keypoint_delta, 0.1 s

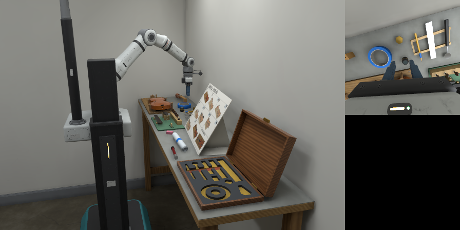R 103 455 2032, -1 100 0, 7 0 -100, 38. Base. Camera 582, 0 29 96, 100 1 0

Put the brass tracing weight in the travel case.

R526533501506501501496501501 B500500500
